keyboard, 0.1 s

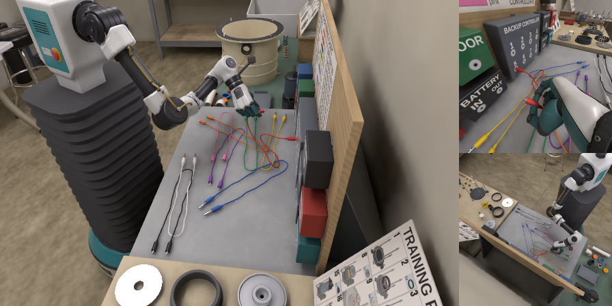R 82 693 1056, 55 83 3, 2 2 -100, 2, tips 21 34 106, 21 57 108, 7 46 63, -10 43 56, -22 42 50. Base. Camera 1583, -3 64 77, 100 5 0

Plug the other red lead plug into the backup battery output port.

> d8 f6 s4 e2 x2
